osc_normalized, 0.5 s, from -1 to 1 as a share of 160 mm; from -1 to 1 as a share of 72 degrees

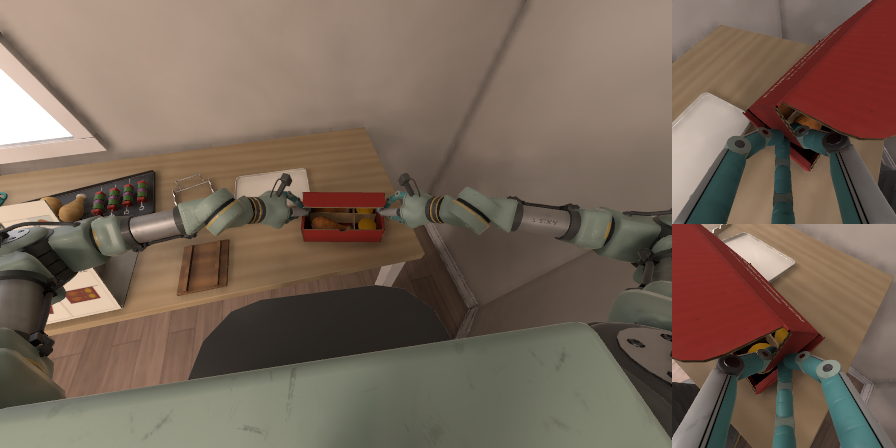R 475 -197 112, 59 48 -64, 38 -87 -30, 5, tips 0 -14 147, 3 7 145, -7 6 147. L 505 30 112, 45 -62 -64, -59 -75 31, 4, tips 0 13 148, 3 -7 145, -7 -6 146. Base. Head -8 56. Camera 96 -10 628, 55 -7 -83, -13 -99 0

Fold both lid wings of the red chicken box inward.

[0.021, -0.004, 0.046, -0.008, 0.016, -0.001, 0.93, 0.000, 0.000, 0.000, 0.000, 0.000, 0.000, 0.000, 0.000, 0.000, 0.024, 0.000, 0.052, 0.007, 0.012, 0.001, 0.93, 0.000, 0.000, 0.000, 0.000, 0.000, 0.000, 0.006, -0.009, -0.001, 0.000, 0.000, 0.000, 0.000, 0.000]
